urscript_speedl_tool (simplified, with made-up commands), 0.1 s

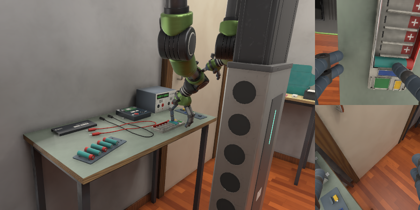R 313 186 1395, -13 64 75, 99 0 17, 126, tips 0 -75 146, 12 74 147, -12 74 147. L 132 371 1063, -2 100 2, -76 -3 64, 73, tips 0 46 144, 12 -44 146, -12 -44 147. Base. Camera 404, 1 27 96, 100 -5 0

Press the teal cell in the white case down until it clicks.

right: speedl(in_tool([0.000, 0.000, 0.000, 0.00, 0.00, 0.00]), a=5)
right: rq_move(0)
right: set_thumb([0.000, 0.000, 0.000])
right: set_index([0.000, 0.000, 0.000])
right: set_middle([0.000, 0.000, 0.000])
left: speedl(in_tool([0.000, 0.000, 0.000, 0.00, 0.00, 0.00]), a=5)
left: rq_move(111)
left: set_thumb([0.000, 0.000, 0.000])
left: set_index([0.000, 0.000, 0.000])
left: set_middle([0.000, 0.000, 0.000])
set_base([0.000, 0.000, 0.00])
